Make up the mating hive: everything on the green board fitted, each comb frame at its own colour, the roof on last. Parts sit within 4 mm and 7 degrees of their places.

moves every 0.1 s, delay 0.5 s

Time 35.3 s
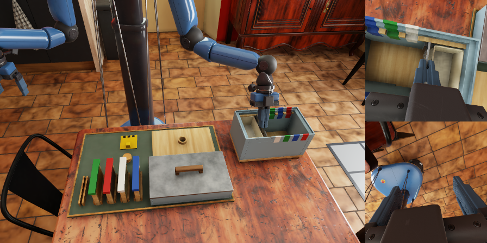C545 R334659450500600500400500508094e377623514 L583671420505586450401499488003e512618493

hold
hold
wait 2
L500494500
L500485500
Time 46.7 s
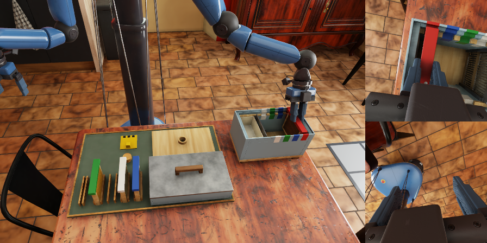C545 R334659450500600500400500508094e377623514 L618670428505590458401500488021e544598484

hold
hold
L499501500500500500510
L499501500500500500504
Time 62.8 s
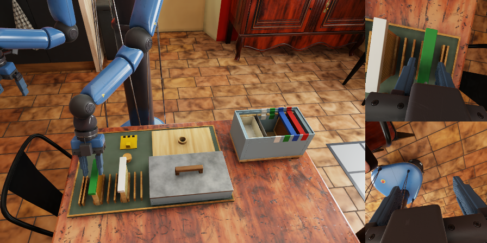C545 R334660450500600500400500508094e377623514 L430680368505591458401500488038e462605461

hold
hold
hold
hold
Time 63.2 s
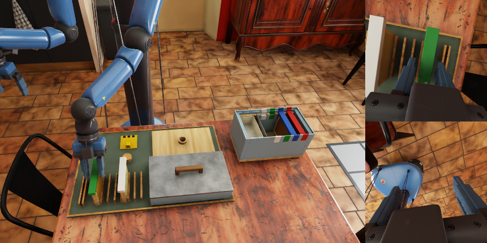C545 R334659450500600500400500508094e377623514 L431681368505591458401500488038e462605461

L500498500
L500491500
L500480500
L500466500
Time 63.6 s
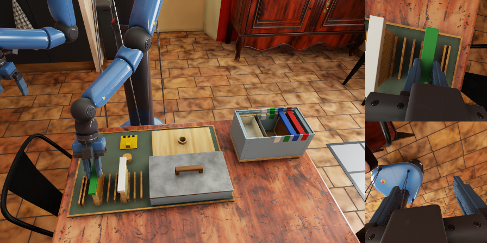C545 R334659450500600500400500508094e377623514 L431681368505591458401500488021e462605461

L502456501
L512455505
L523460508
L535469511
L544477514
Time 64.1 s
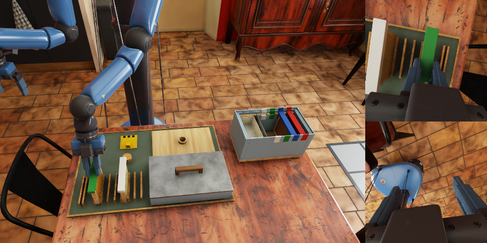C545 R334660450500600500400500508094e377623514 L431675368505591458401500488021e464607463

L549484516
L550488516
L550490516
L550490516
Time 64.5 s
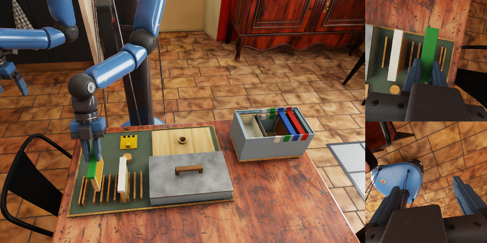C545 R334660450500600500400500508094e377623514 L438656371504590458401499488021e469612469

L550490516
L550490517
L550491517
L550492516
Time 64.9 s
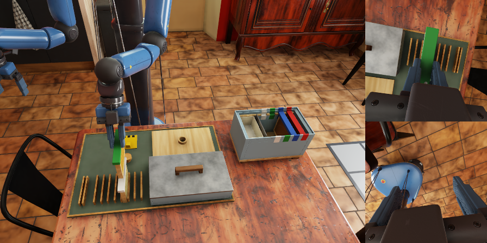C545 R334659450500600500400500508094e377623514 L459649378504591458401499488021e479617478

L550492516
L550491516
L549492516
L550493516
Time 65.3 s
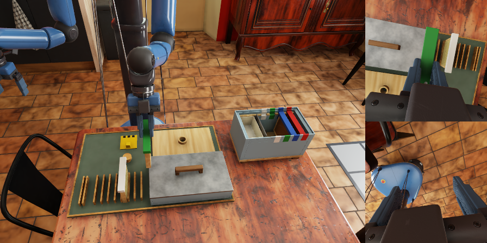C545 R334659450500600500400500508094e377623514 L481645386504591458401499488021e485620486

L550493516
L550493517
L550494517
L550495516
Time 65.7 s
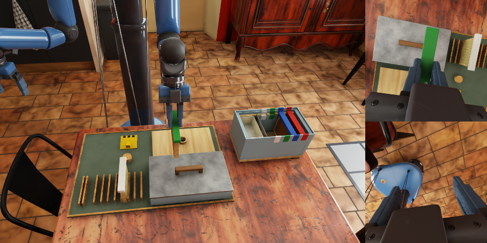C545 R334659450500600500400500508094e377623514 L503641393504591458401499488021e490621490

L550495516
L550495517
L550495516
L550496516
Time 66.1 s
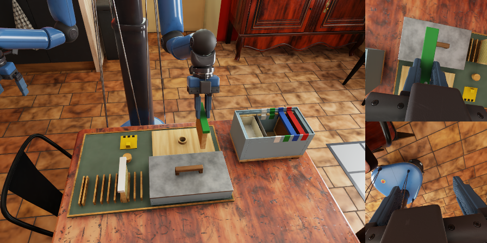C545 R334659450500600500400500508094e377623514 L526638401504591458401499488021e495621491

L550496517
L550497517
L550498516
L550498517
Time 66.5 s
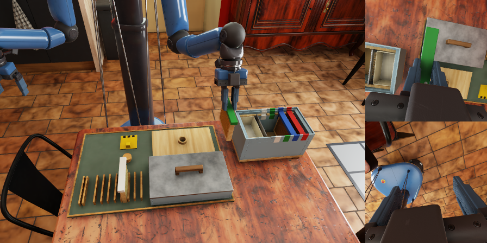C545 R334659450500600500400500508094e377623514 L548636408504591458401499488021e503619489

L550499517
L548502516
L540507513
L531512511
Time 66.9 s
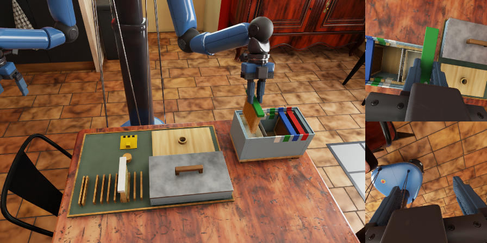C545 R334659450500600500400500508094e377623514 L571635416504591458401499488021e515616487

L519513507
L508512503
L502507501
hold
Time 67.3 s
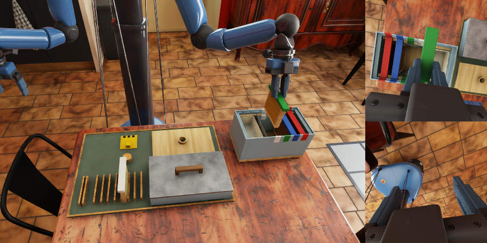C545 R334659450500600500400500508094e377623514 L592636423504591458401499488021e527610486

hold
hold
hold
L500507500
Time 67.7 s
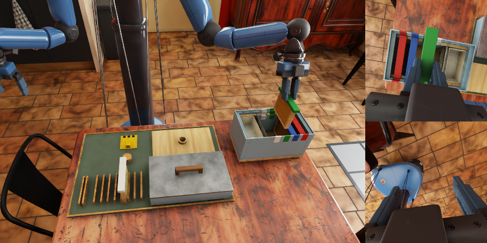C545 R334659450500600500400500508094e377623514 L600642426505591458401499488021e529609487

L500516499
L499526500
L499535500
L500539500
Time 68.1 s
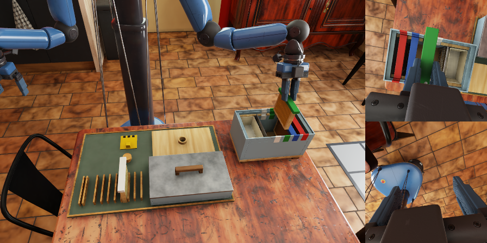C545 R334659450500600500400500508094e377623514 L600642426505591458401500488021e529609487

L501537500
L500530501
L500522501
L499515501
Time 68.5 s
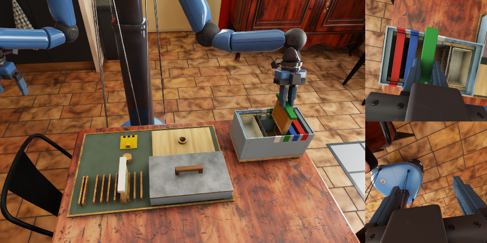C545 R334659450500600500400500508094e377623514 L600653426504591458401499488021e527611488

L499510501
L500508500
L500507500
L500507500
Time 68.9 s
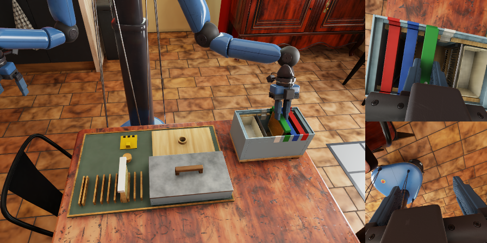C545 R334659450500600500400500508094e377623514 L600667426505591458401500488021e527611488

L500506500
hold
hold
hold
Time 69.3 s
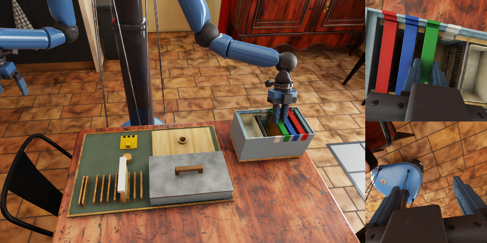C545 R334659450500600500400500508094e377623514 L600672426505591458401500488021e527611488

L500500500500500500510
L500500500500500500504
L500495500
L500487500
L498478500500500500514
L494473499
L483476494
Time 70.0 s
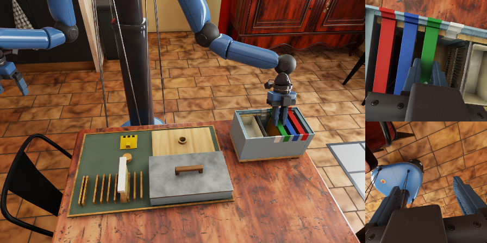C545 R334659450500600500400500508094e377623514 L600673426505591458401500488021e527611488

L468484489
L456492485
L451496483
L450498482
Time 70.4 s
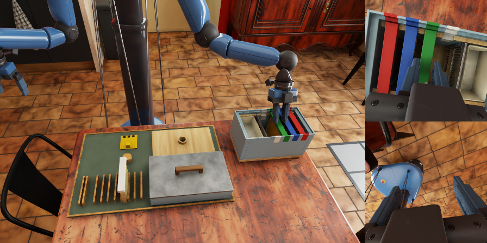C545 R334659450500600500400500508094e377623514 L599666426505591458401500488025e525612488

L449499482
L450500483
L450500483
L450500482
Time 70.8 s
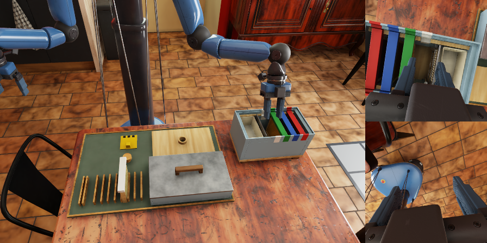C545 R334659450500600500400500508094e377623514 L584660420505591458401500488038e514617490

L449501482
L449501483
L450501483
L450502482
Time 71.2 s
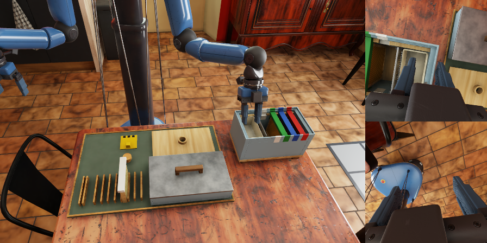C545 R334659450500600500400500508094e377623514 L561660412505591458401500488038e502620493

L450503483
L450504483
L450504483
L450504483
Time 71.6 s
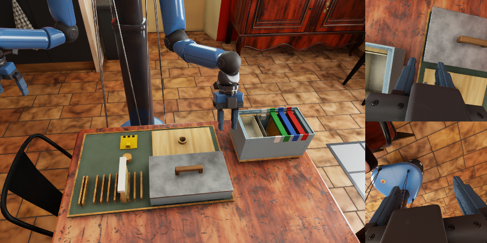C545 R334659450500600500400500508094e377623514 L539660404505591458401500488038e494622496

L450504482
L450505482
L450506483
L451506483
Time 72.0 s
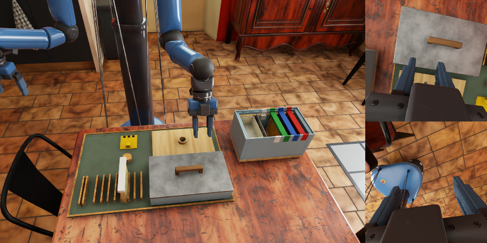C545 R334659450500600500400500508094e377623514 L516662396505591458401500488038e490622496

L450507483
L450507483
L450508483
L453509484
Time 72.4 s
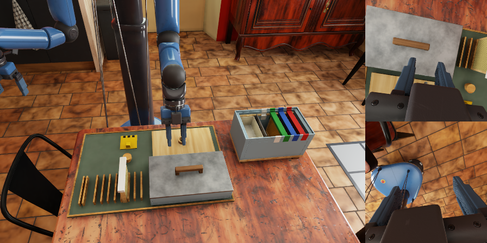C545 R334659450500600500400500508094e377623514 L494664388505591458401500488038e487621491

L458509486
L467510489
L480510493
L490508497
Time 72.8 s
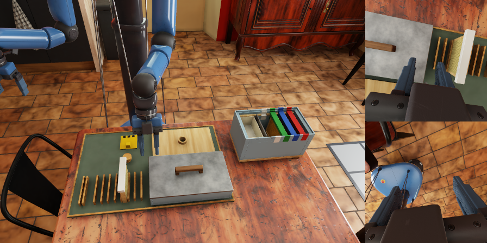C545 R334659450500600500400500508094e377623514 L471667379505591458401500488038e481618482

hold
hold
hold
hold
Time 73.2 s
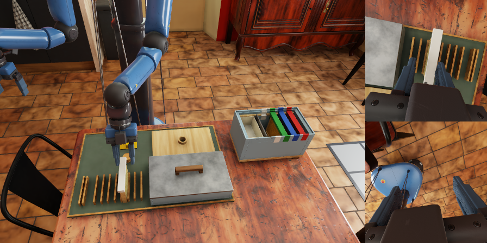C545 R334660450500600500400500508094e377623514 L455672373505591458401500488038e475615474

L500508497
L501516493
L501518494
L501515497
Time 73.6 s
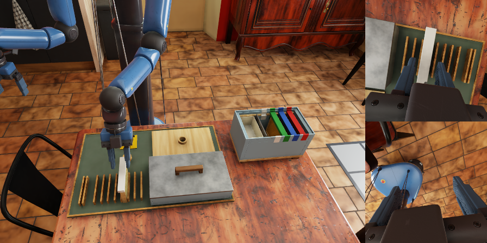C545 R334659450500600500400500508094e377623514 L453673373505591458401500488038e475615474

L501508500
L500501501
hold
L500500500500501500462
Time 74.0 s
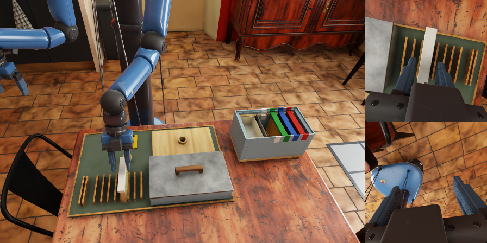C545 R334659450500600500400500508094e377623514 L453678371505591458401500488038e474614471

L500500500
hold
hold
hold
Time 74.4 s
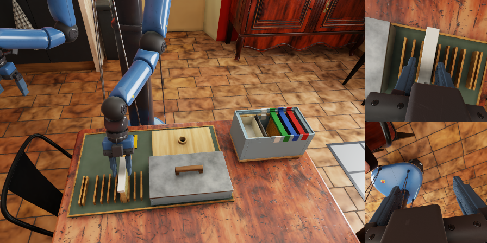C545 R334659450500600500400500508094e377623514 L453681371505591458401500488038e474613471

hold
L500498500
L500491500
L501481500
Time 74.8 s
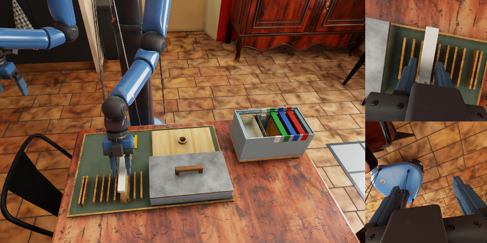C545 R334659450500600500400500508094e377623514 L453681371505591458401500489022e474613471

L504468502
L509459504
L521461509
L533467513
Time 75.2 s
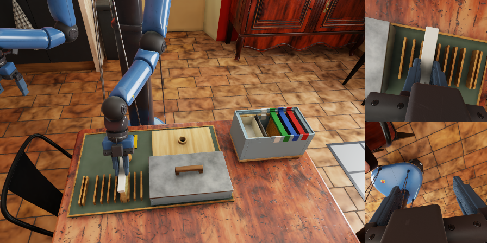C545 R334659450500600500400500508094e377623514 L453681371505591458401500489021e475614471

L542476516
L547482517
L548486517
L548487518
